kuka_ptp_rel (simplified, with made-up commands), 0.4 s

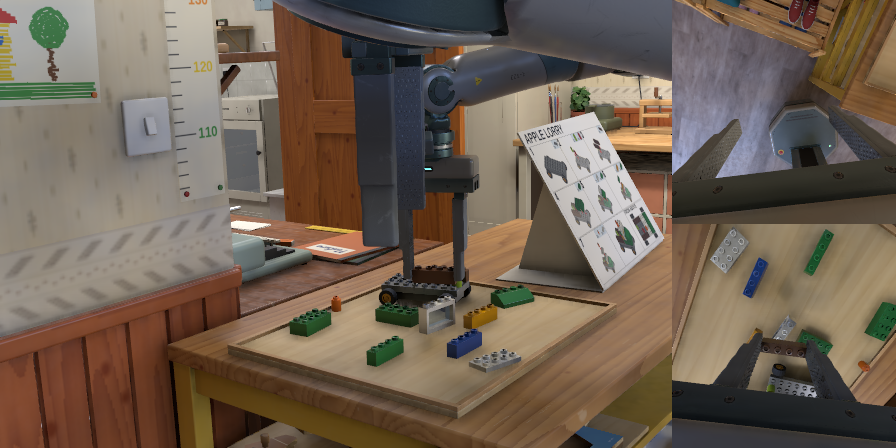R joints 107 66 -115 103 -85 80 -48, 559 -453 896, -1 1 -100, 99 -11 -1, 63. L joints 104 28 -79 110 -72 102 -95, 515 87 1090, 0 0 -100, 0 -100 0, 128. Torso joints 653. Base. Camera 404 717 1212, 24 -95 -20, -97 -24 -5

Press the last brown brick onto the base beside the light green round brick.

R: PTP_REL {A1 -1.05, A2 3.00, A3 0.79, A4 -7.82, A5 0.11, A6 1.07, A7 -6.22}
R: GRIP(49.6)
L: PTP_REL {A1 -0.02, A2 0.06, A3 0.00, A4 0.02, A5 -0.02, A6 -0.01, A7 -0.04}
